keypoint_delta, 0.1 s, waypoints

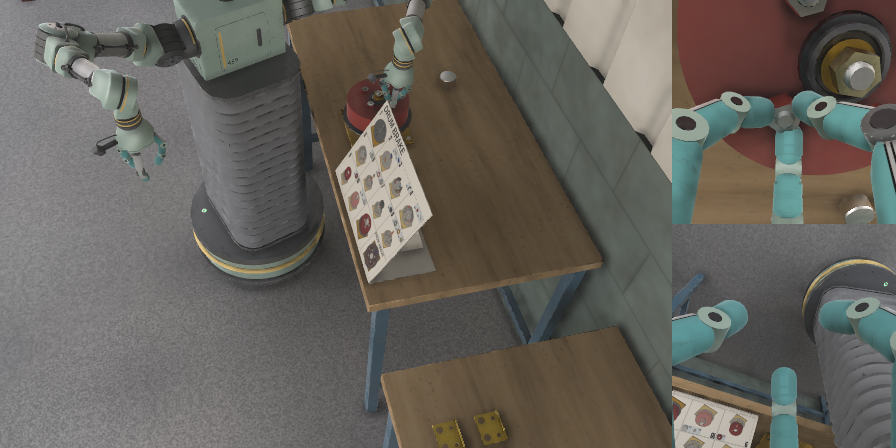R -471 1195 1090, 1 100 0, -16 0 99, 50, tips 0 -33 147, 28 16 147, -28 17 146. L 172 1374 1529, -11 99 7, -78 -13 61, 13, tips 0 14 146, 10 -9 144, -14 -4 145. Base. Camera 1518, 0 80 61, 100 0 0

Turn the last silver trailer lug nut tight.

R501500501499499495498500504t500500500i500500500m500500500 L501500500500499509496501491t499475485i478522481m533513476 B500500500
